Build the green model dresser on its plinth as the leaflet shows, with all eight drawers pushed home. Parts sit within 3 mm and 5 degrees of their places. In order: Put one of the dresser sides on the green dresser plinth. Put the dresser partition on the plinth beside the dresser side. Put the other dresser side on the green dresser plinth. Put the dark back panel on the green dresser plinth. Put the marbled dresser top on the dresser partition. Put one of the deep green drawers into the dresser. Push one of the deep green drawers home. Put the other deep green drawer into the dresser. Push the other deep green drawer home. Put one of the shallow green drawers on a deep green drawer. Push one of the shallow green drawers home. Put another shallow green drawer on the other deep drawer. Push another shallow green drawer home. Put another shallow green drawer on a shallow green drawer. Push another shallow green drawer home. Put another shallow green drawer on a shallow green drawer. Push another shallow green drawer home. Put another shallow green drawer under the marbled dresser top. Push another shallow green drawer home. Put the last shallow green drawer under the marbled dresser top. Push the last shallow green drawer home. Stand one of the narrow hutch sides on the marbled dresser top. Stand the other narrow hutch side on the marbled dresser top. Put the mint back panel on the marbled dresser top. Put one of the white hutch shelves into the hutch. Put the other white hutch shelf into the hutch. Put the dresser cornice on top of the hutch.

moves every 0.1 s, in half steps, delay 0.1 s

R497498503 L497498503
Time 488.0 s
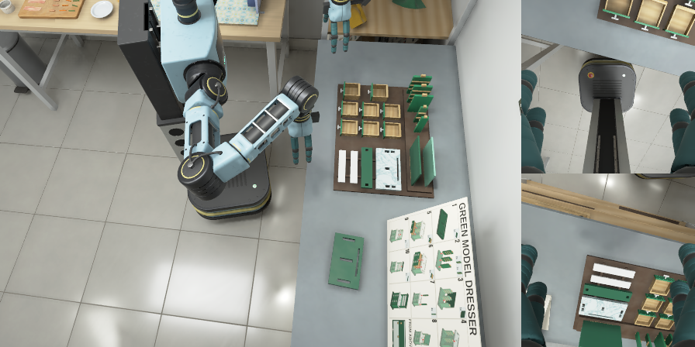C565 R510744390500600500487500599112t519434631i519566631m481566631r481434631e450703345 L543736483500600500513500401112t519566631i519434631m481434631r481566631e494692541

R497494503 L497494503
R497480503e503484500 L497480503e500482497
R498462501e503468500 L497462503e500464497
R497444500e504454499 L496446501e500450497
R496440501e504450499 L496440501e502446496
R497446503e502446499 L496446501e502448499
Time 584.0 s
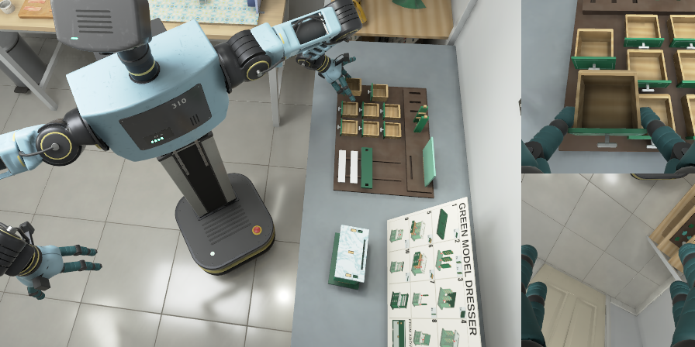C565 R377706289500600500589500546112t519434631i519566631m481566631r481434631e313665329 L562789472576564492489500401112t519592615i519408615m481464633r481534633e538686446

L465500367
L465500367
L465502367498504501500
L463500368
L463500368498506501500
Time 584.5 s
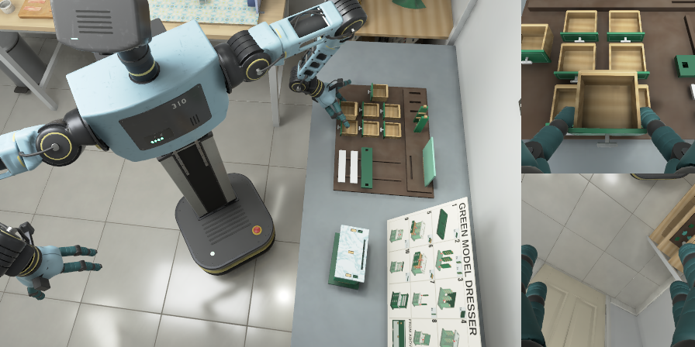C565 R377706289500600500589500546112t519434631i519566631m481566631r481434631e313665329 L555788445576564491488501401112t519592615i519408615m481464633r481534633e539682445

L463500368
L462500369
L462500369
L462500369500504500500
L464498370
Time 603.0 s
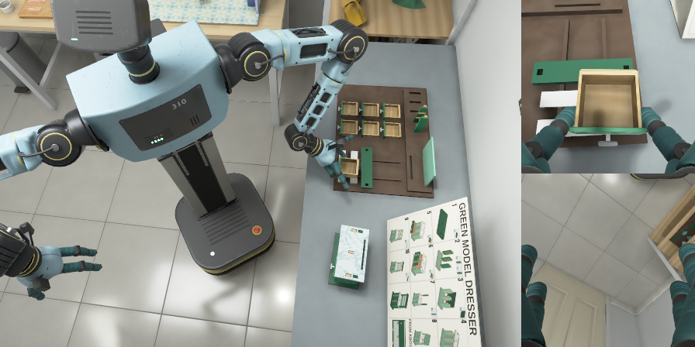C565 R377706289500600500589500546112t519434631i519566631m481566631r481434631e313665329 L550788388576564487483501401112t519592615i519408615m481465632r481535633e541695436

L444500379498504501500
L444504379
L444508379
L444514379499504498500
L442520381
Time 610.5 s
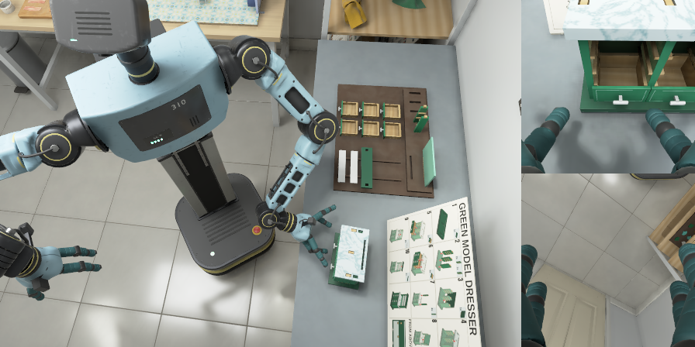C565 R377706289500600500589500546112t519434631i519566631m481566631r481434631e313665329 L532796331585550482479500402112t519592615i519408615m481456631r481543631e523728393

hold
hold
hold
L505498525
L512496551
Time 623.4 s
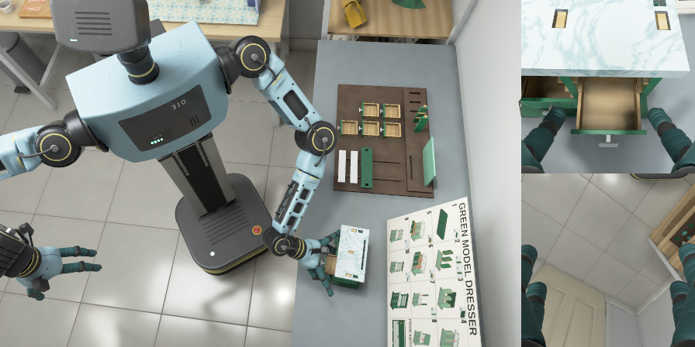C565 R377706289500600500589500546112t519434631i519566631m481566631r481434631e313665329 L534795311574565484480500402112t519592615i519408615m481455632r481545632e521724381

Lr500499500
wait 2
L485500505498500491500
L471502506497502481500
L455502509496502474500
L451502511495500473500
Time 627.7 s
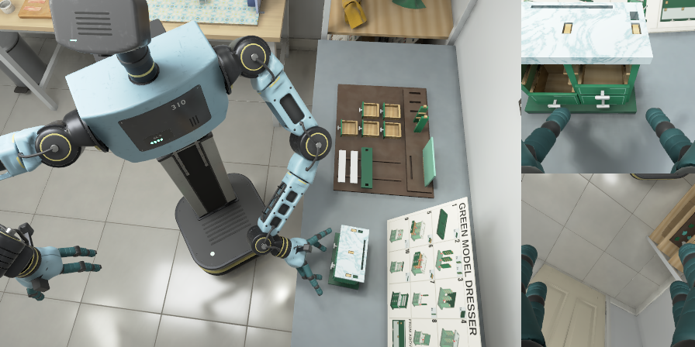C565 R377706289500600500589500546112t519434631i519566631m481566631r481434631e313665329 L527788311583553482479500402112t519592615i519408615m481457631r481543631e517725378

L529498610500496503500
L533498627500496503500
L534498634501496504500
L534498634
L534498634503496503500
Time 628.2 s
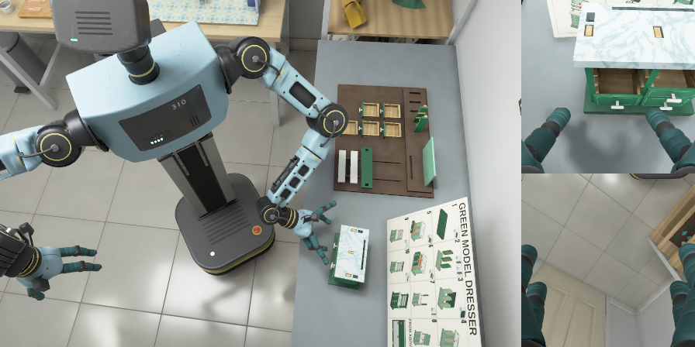C565 R377706289500600500589500546112t519434631i519566631m481566631r481434631e313665329 L532788334581556483480499402112t519592615i519408615m481457631r481543631e529723395

L534498634503496503500
L532500636503496503500
L532500636503496503500
L532500636500496503500
L532500636501496504500
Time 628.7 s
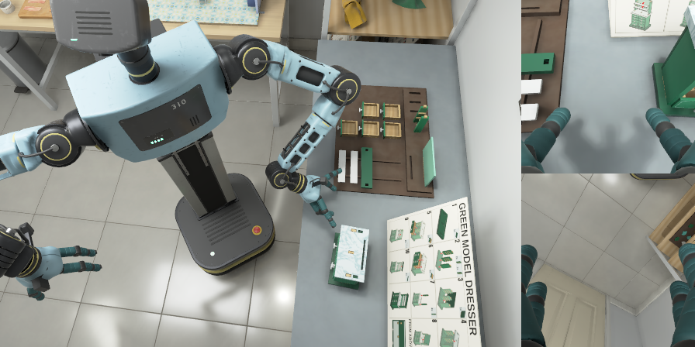C565 R377706289500600500589500546112t519434631i519566631m481566631r481434631e313665329 L539788362580558485482500402112t519592615i519408615m481457631r481543631e538714415

L533500633501496504500
L533500633503496503500
L531500631503496503500
L531502631503496503500
L530504633501496504500
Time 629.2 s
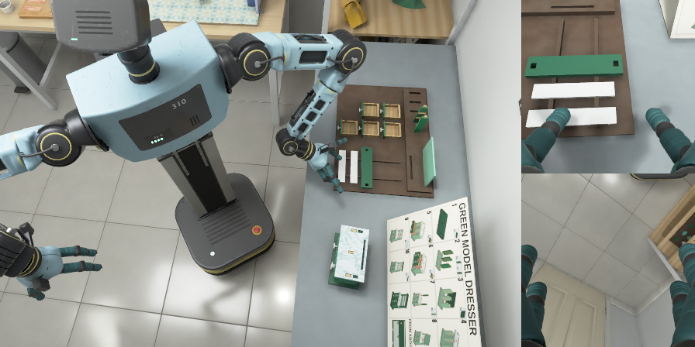C565 R377706289500600500589500546112t519434631i519566631m481566631r481434631e313665329 L546788390579560487484500401112t519592615i519408615m481457631r481543631e541701432

L531506634
L531506634501496504500
L531508634501496504500
L531508631501496504500
L531508631501496504500
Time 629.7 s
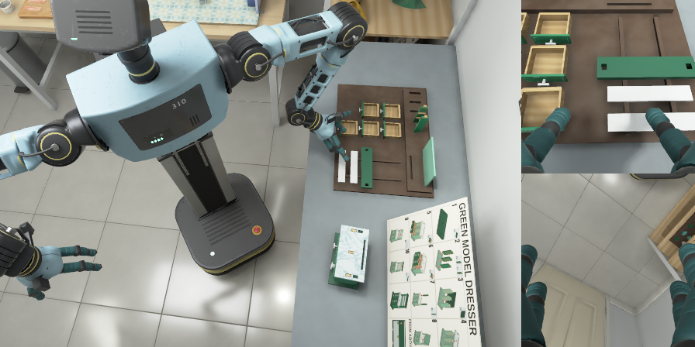C565 R377706289500600500589500546112t519434631i519566631m481566631r481434631e313665329 L553789418577563489486500401112t519592615i519408615m481457631r481543631e540688442

L530510624
L521520595
L512530560501498502500
L504526526
hold
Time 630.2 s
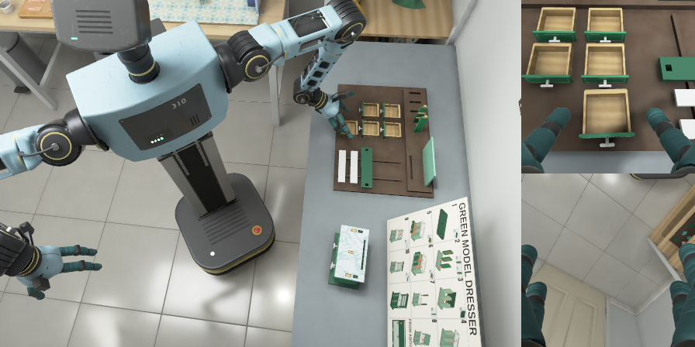C565 R377706289500600500589500546112t519434631i519566631m481566631r481434631e313665329 L558793439576564490488499401112t519592615i519408615m481457631r481543631e540685444

hold
hold
hold
hold
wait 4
L497516497500498500500
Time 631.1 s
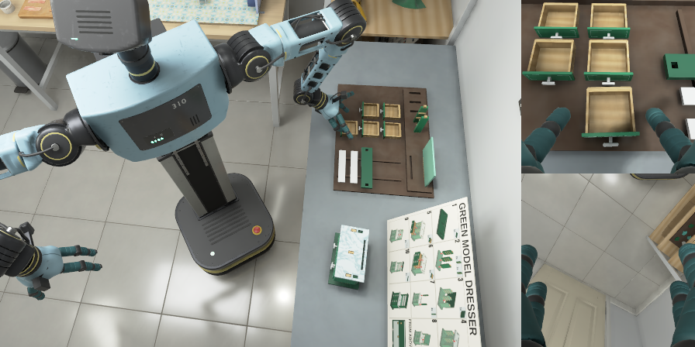C565 R377706289500600500589500546112t519434631i519566631m481566631r481434631e313665329 L558794439576564491488500401112t519592615i519408615m481457631r481543631e540687444

L498532494500494500500
L499544493
L499546496
L499542498500498500500
L497538500
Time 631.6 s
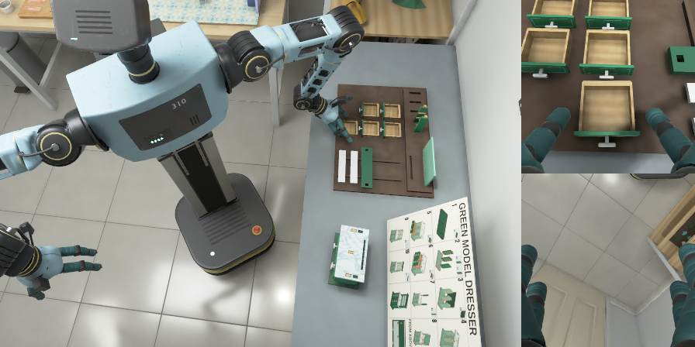C565 R377706289500600500589500546112t519434631i519566631m481566631r481434631e313665329 L558801438576564493491500400112t519592615i519408615m481457631r481543631e539693442

L498524501
hold
hold
hold
Lm500509500r500492500
Lm500516501r500483500
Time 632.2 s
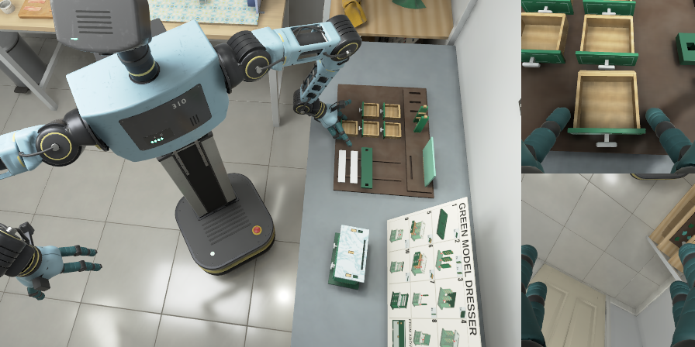C565 R377706289500600500589500546112t519434631i519566631m481566631r481434631e313665329 L558806438576564493491500400112t519592615i519408615m481457631r481543631e538698441

Lm500515500r500484500
Lm500514500r500485500
Lm500517498r500483498
hold
Lr500483497
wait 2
L499482498
L497464490
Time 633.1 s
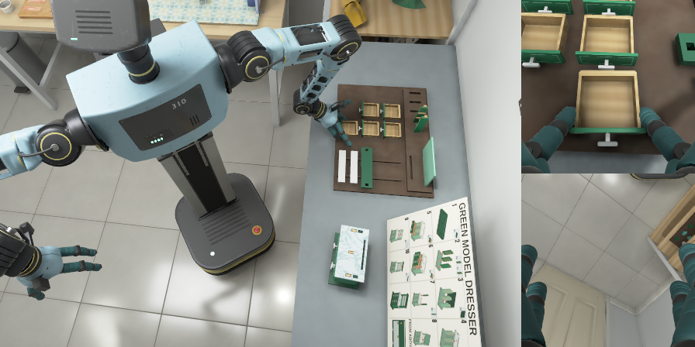C565 R377706289500600500589500546112t519434631i519566631m481566631r481434631e313665329 L558806438576564493491500400112t519592615i519408615m481465632r481535632e538697441

L486452459
L476454426
L465466395500502500500
L461478378500504500500
L459488372500506500500
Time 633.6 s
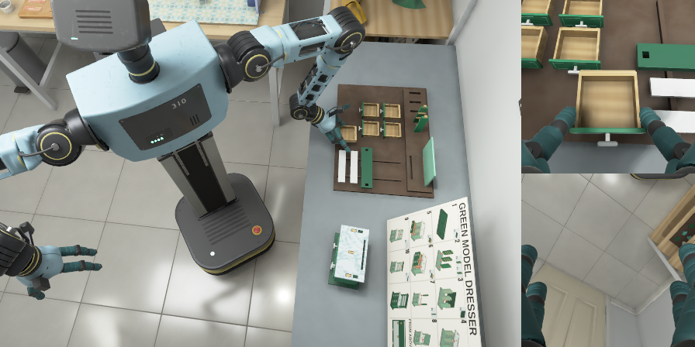C565 R377706289500600500589500546112t519434631i519566631m481566631r481434631e313665329 L554797426576565493491500400112t519592615i519408615m481465632r481535632e540692441

L459490369499506498500e506540464
L457492371499506498500
L457492371499506498500
L459492372500506500500
L459492372
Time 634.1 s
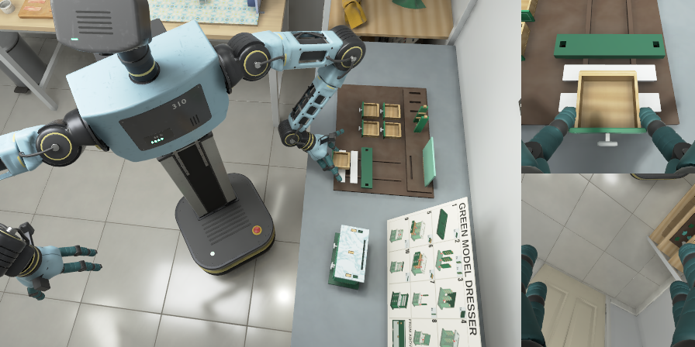C565 R377706289500600500589500546112t519434631i519566631m481566631r481434631e313665329 L545795398576564491487500401112t519592615i519408615m481465632r481535632e541700434

L457492373498506501500
L457492373
L457492373497506500500
L457492373499506498500
L456494372
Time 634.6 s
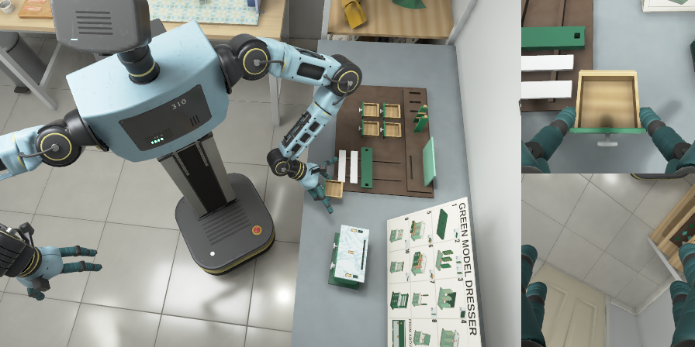C565 R377706289500600500589500546112t519434631i519566631m481566631r481434631e313665329 L536794371576564488484500401112t519592615i519408615m481465632r481535632e539711421

L456494372500506500500
L457496373
L460498374498506501500
L462500377
L472502384498506501500
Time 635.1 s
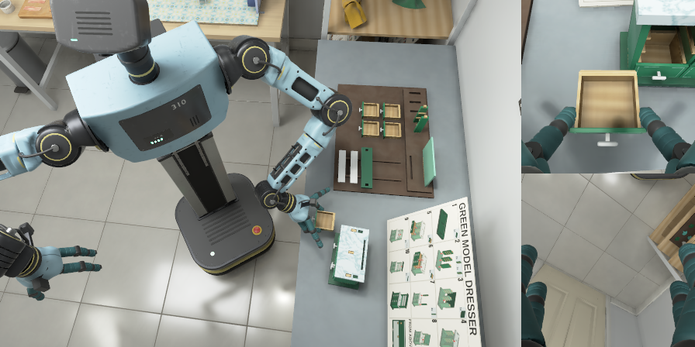C565 R377706289500600500589500546112t519434631i519566631m481566631r481434631e313665329 L527794343575564486481501402112t519592615i519408615m481465632r481535632e532722403

L496506416
L519510452
L527510482
hold
hold
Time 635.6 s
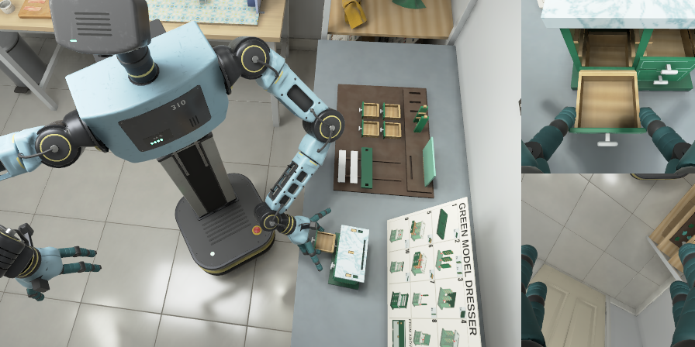C565 R377706289500600500589500546112t519434631i519566631m481566631r481434631e313665329 L528795329575564484479501402112t519592615i519408615m481465632r481535632e526724392

hold
hold
L506498500
L514498498
L521498497
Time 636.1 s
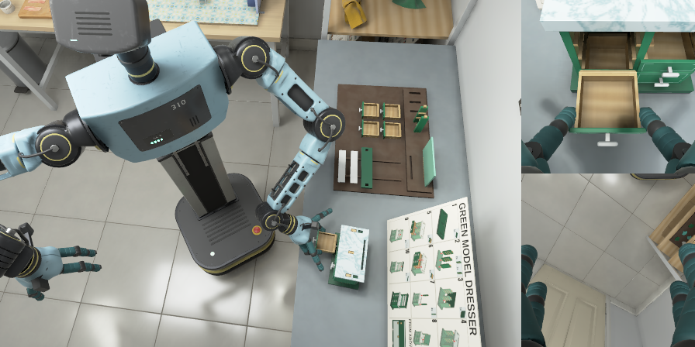C565 R377706289500600500589500546112t519434631i519566631m481566631r481434631e313665329 L528795328575564484479500402112t519592615i519408615m481465632r481535632e527724392

L523498499
L526498499
L527498498
L530500495
L529500496
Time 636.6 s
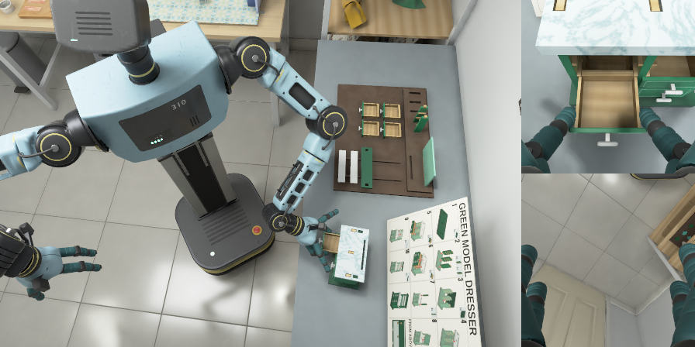C565 R377706289500600500589500546112t519434631i519566631m481566631r481434631e313665329 L533795327575564484479500402112t519592615i519408615m481465632r481535632e528722393

L520500499
hold
L504498502
hold
hold
hold
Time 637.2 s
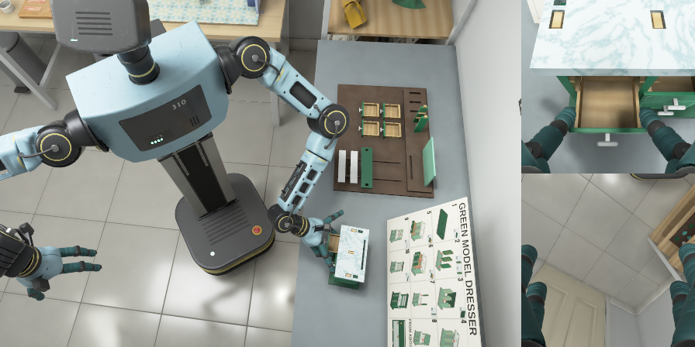C565 R377706289500600500589500546112t519434631i519566631m481566631r481434631e313665329 L537795327575564484479500402112t519592615i519408615m481465632r481535632e529722393

Lm500489500r500511500
L500500503m500482499r500518499
Lm500480498r500520498
Lm500492499r500508499
Lm500504500r500497500
Lm500508500r500492500
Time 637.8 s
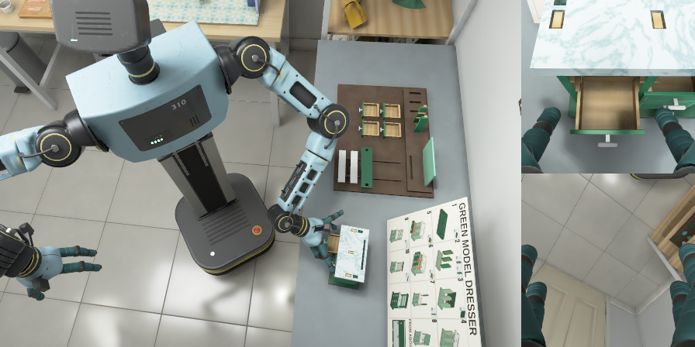C565 R377706289500600500589500546112t519434631i519566631m481566631r481434631e313665329 L537795327575564484479500402112t519592615i519408615m481448631r481551631e529722393

Lm500507500r500493500
hold
hold
Lm500502500
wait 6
L487500506499500493500
L472502511497500484500
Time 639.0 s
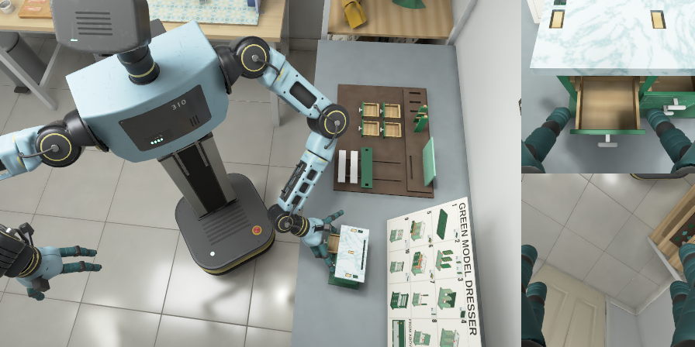C565 R377706289500600500589500546112t519434631i519566631m481566631r481434631e313665329 L537795327575564484479500402112t519592615i519408615m481457632r481544631e529722393

L458502512496500477500
L454502514493500474500
L460500518494500471500
L473500526494500471500
L488502532494500471500
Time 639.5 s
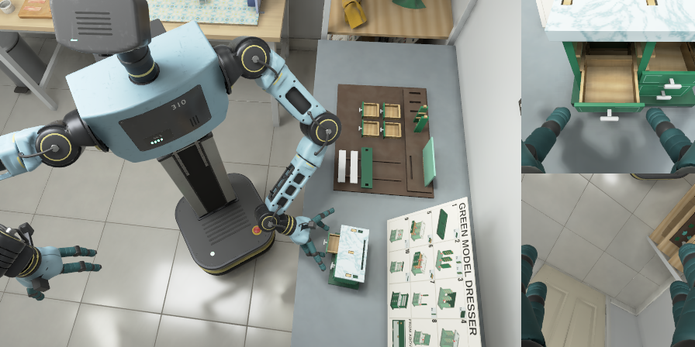C565 R377706289500600500589500546112t519434631i519566631m481566631r481434631e313665329 L530795329583552482479500402112t519592615i519408615m481457632r481544631e524726390

L499502533493500474500
L511502525496500480500
L519500513495500485500
L528500502498498491500
L533500498
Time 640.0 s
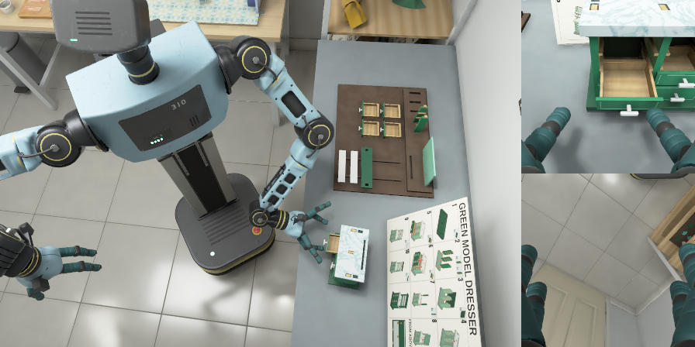C565 R377706289500600500589500546112t519434631i519566631m481566631r481434631e313665329 L529795334591536480478500402112t519592615i519408615m481457632r481544631e520729390

L536500496
L537498494
L530500495
L526500496
L518500500
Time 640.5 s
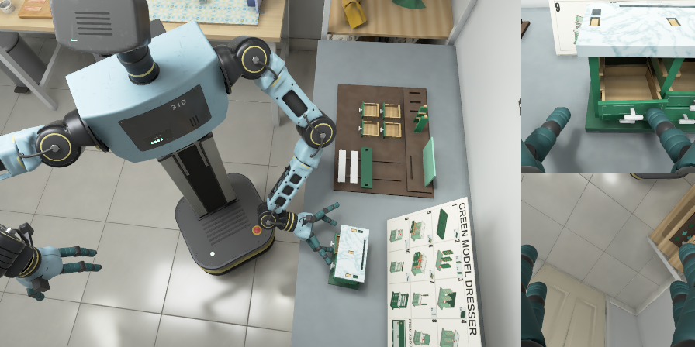C565 R377706289500600500589500546112t519434631i519566631m481566631r481434631e313665329 L536795333592534481479500402112t519592615i519408615m481457632r481544631e522728390

L513498500
hold
L504500502r500499500
Lr500499499
Lr500498499
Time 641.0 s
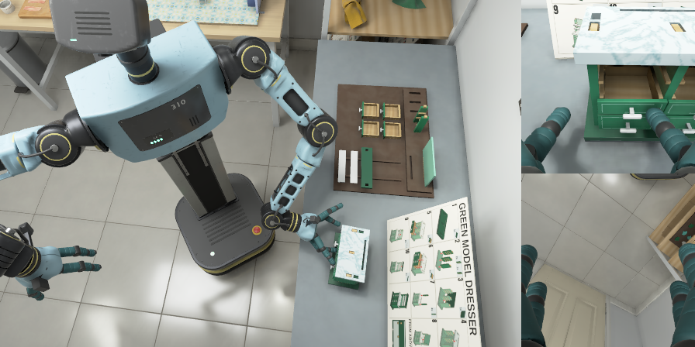C565 R377706289500600500589500546112t519434631i519566631m481566631r481434631e313665329 L539795332592534480479500402112t519592615i519408615m481457632r481543631e523727391

hold
hold
L500498503
L487494503501500504500r500499501
L473488505502500511500r500499502
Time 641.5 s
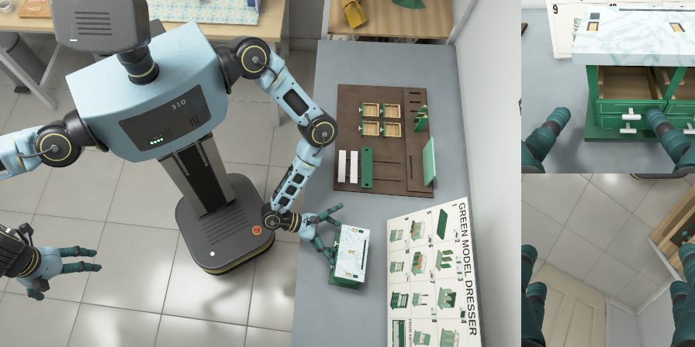C565 R377706289500600500589500546112t519434631i519566631m481566631r481434631e313665329 L539795332592534480479500402112t519592615i519408615m481457632r481542630e523727391

L463476500505500522500r500500502e521482503
L464464494506500529500r500501500
L472460492505500527500
L481466493503500521500
L489480496502500511500
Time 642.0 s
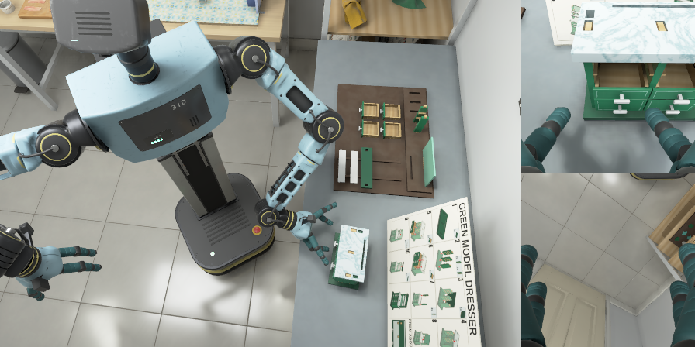C565 R377706289500600500589500546112t519434631i519566631m481566631r481434631e313665329 L532790332586548482479500402112t519592615i519408615m481457632r481542632e527724392

hold
L498498501501500502500
hold
hold
hold
L510492523
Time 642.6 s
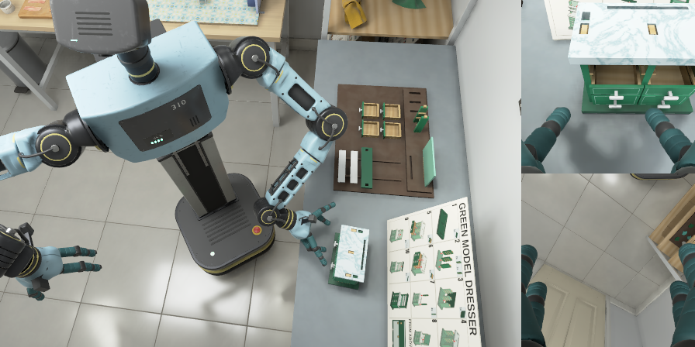C565 R377706289500600500589500546112t519434631i519566631m481566631r481434631e313665329 L531788331583553482479500402112t519592615i519408615m481457632r481543631e528722392

L518484548
L532478583500498503500
L542478607
L549484624500496503500
L550492629500496503500
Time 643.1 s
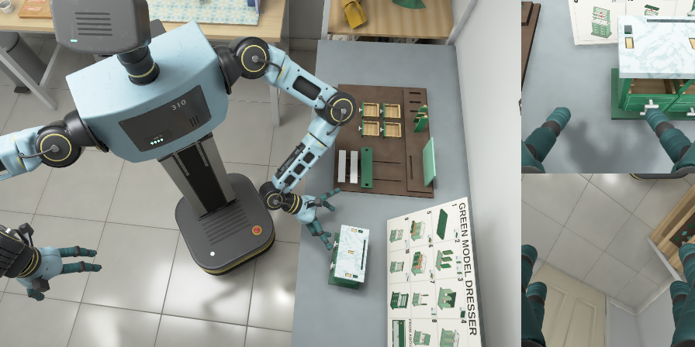C565 R377706289500600500589500546112t519434631i519566631m481566631r481434631e313665329 L536785344582554482479500402112t519592615i519408615m481457632r481543631e534718401

L550498631501496504500
L550500631
L550500631503496503500
L550498629503496503500
L548500630501496504500
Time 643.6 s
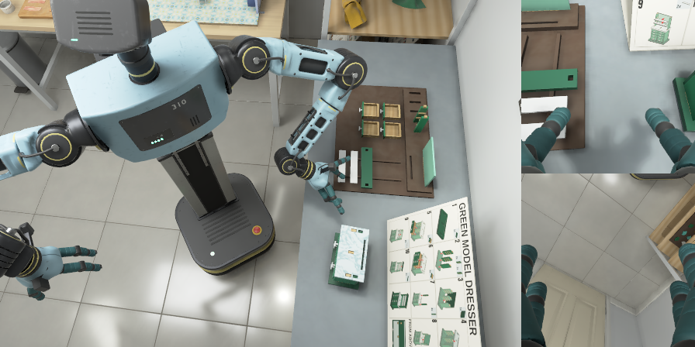C565 R377706289500600500589500546112t519434631i519566631m481566631r481434631e313665329 L547784372581557484481500402112t519592615i519408615m481457632r481543631e541706422

L548498630501496504500
L550500631501496504500
L548498630501496504500
L548500630501496504500
L548500630501496504500
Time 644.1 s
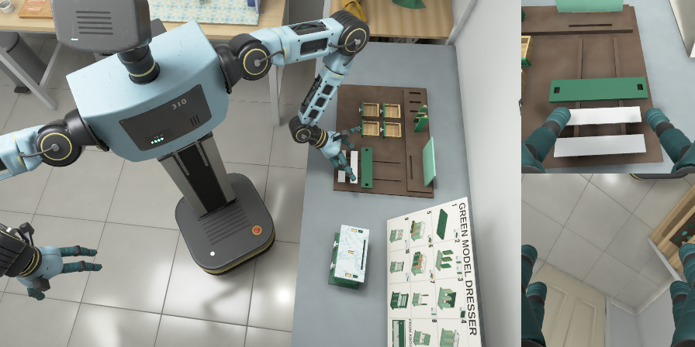C565 R377706289500600500589500546112t519434631i519566631m481566631r481434631e313665329 L557784399579559486483499401112t519592615i519408615m481457632r481543631e542690438

L548504630501496504500
L548506630503496503500
L548510630503496503500
L548514630501496504500
L547516628501496504500
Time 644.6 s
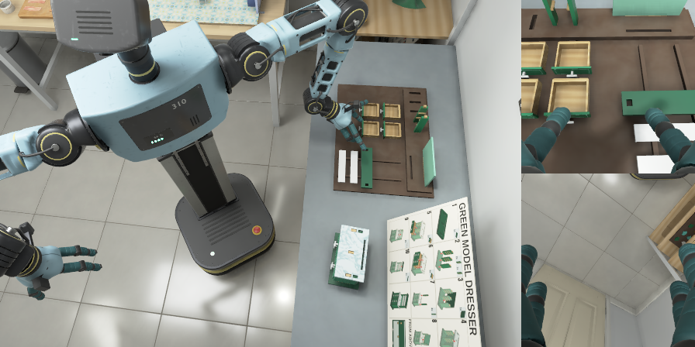C565 R377706289500600500589500546112t519434631i519566631m481566631r481434631e313665329 L568786426578561489486500401112t519592615i519408615m481457632r481543631e539679445

L547518628501496504500
L547518626501496504500
L545522620
L534528592503498503500
L520534557
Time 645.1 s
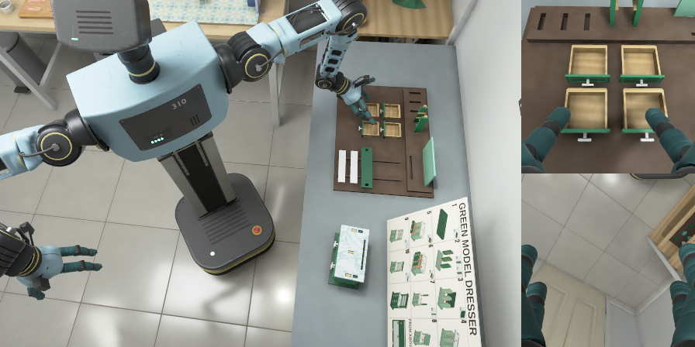C565 R377706289500600500589500546112t519434631i519566631m481566631r481434631e313665329 L578790453576564490488499401112t519592615i519408615m481457632r481543631e539679446

L507528526501498502500
hold
hold
hold
L499500498
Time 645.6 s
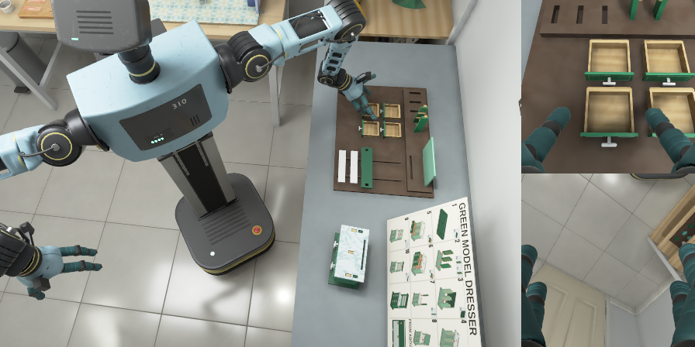C565 R377706289500600500589500546112t519434631i519566631m481566631r481434631e313665329 L580794458576564491488500401112t519592615i519408615m481457632r481543631e539685445

hold
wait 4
L498516501
L498532504
L498544507
L498546507
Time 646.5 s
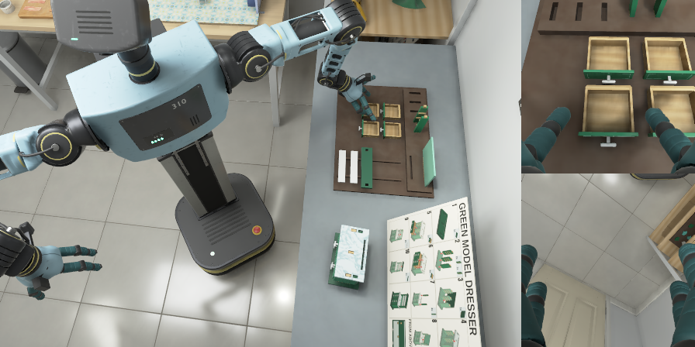C565 R377706289500600500589500546112t519434631i519566631m481566631r481434631e313665329 L580797458576564491488500401112t519592615i519408615m481457632r481543631e539687444

L498542504
L498536501e497542484
L498524501
hold
hold
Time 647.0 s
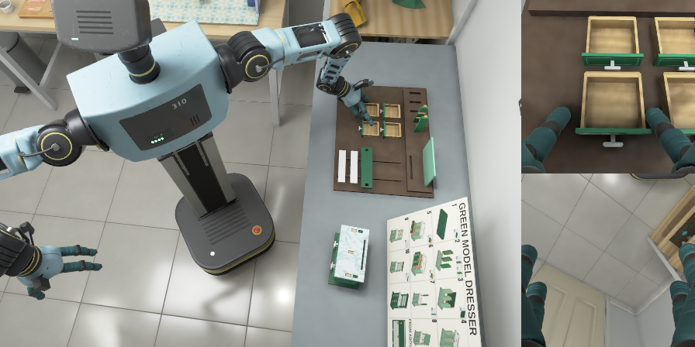C565 R377706289500600500589500546112t519434631i519566631m481566631r481434631e313665329 L580805459576564491488500401112t519592615i519408615m481457632r481543631e539697441

hold
Lm500509500r500491500
Lm500517500r500484500
Lm500516500r500484500
Lm500515499r500485500
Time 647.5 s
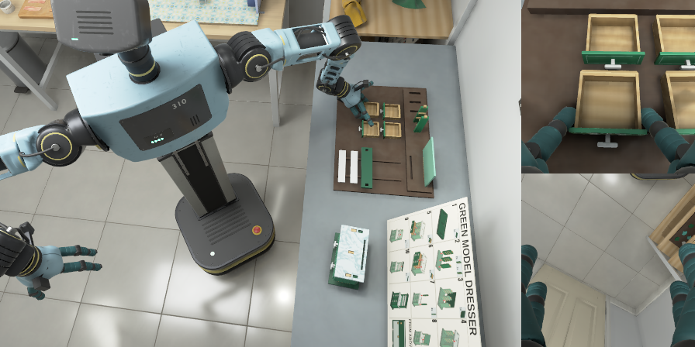C565 R377706289500600500589500546112t519434631i519566631m481566631r481434631e313665329 L580806459576564491488500401112t519592615i519408615m481465632r481536632e539698441

Lm500518498r500484499
hold
Lr500484498
hold
Lr500483498
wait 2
L497478497
L495456491
L487432466
L475420440500502500500
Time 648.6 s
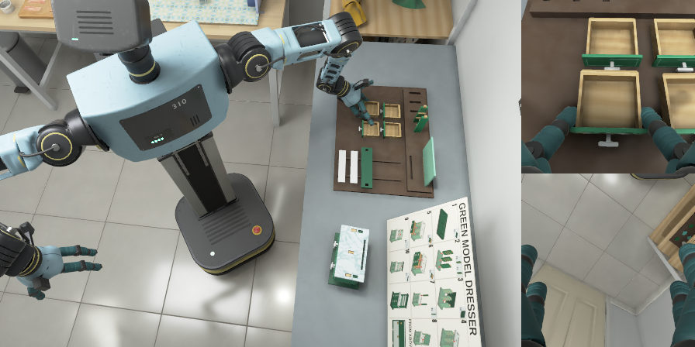C565 R377706289500600500589500546112t519434631i519566631m481566631r481434631e313665329 L580803458576565491489500401112t519592615i519408615m481466633r481536633e539694442

L466410418
L462406406
L458408399499504498500
L457416395
L454428389
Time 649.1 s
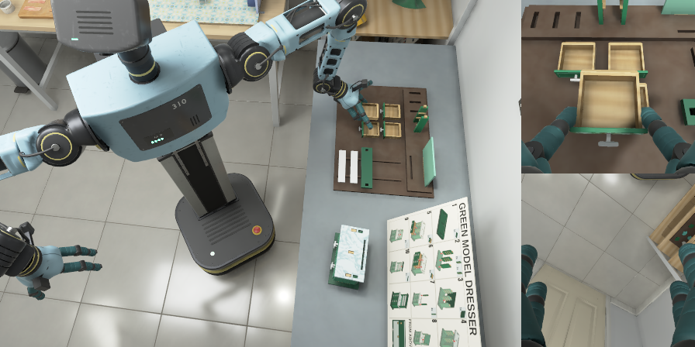C565 R377706289500600500589500546112t519434631i519566631m481566631r481434631e313665329 L573785442576565492488501401112t519592615i519408615m481466633r481536633e538673448

L451442381497504500500
L450458374
L447474371
L446488370500504500500
L444496371500504500500
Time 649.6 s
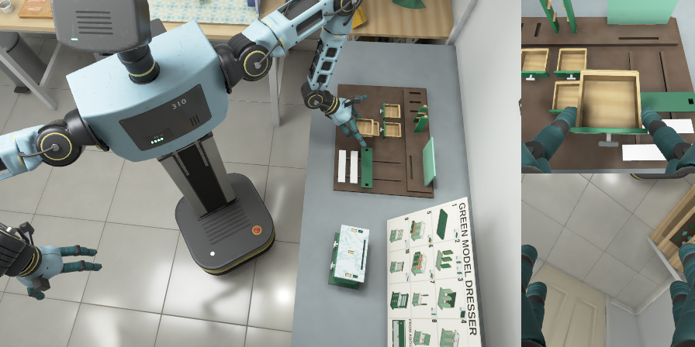C565 R377706289500600500589500546112t519434631i519566631m481566631r481434631e313665329 L563773417576564490487500401112t519592615i519408615m481466633r481536633e536668449

L444498371500504500500
L444498371499504498500
L444498371
L444500371499504498500
L444500371e515594419
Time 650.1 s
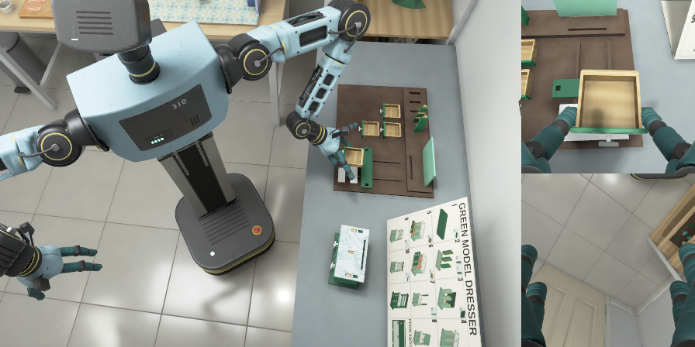C565 R377706289500600500589500546112t519434631i519566631m481566631r481434631e313665329 L551773390576564488484501401112t519592615i519408615m481466633r481536633e541684441

L444500371498504501500e507588404
L446498370
L444498371498504501500
L446498373
L444498374499504498500
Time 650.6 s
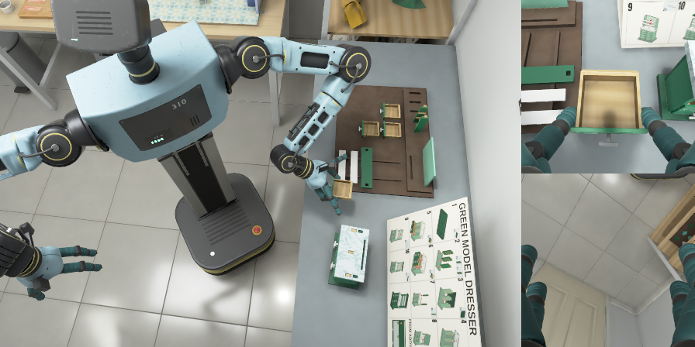C565 R377706289500600500589500546112t519434631i519566631m481566631r481434631e313665329 L540773362575564487483500402112t519592615i519408615m481466633r481536633e543703421

L444498374
L443498372498504501500
L444498371498504501500
L446500373
L448514378498504501500
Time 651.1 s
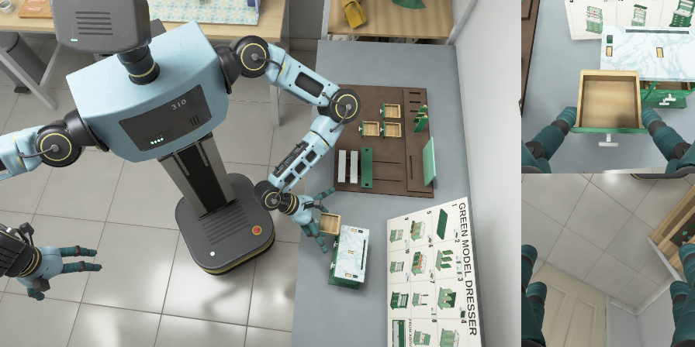C565 R377706289500600500589500546112t519434631i519566631m481566631r481434631e313665329 L528773334575564486481501402112t519592615i519408615m481466633r481536633e535716397

L453532390
L470568425
L492592460
L518586484
L534558494
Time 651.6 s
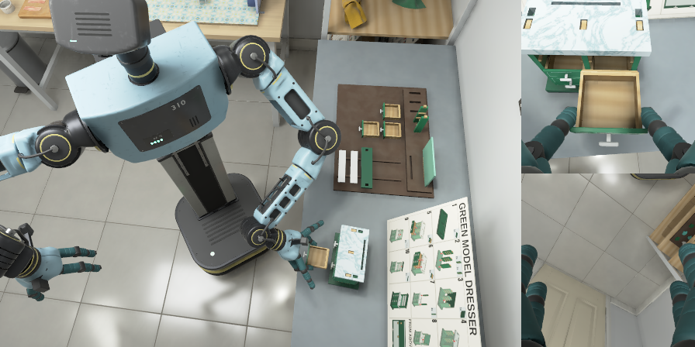C565 R376706288500600500589500546112t519434631i519566631m481566631r481434631e313665329 L520782313575564486480501402112t519592615i519408615m481466633r481536633e522722380

L533530498
hold
L508504503
hold
hold
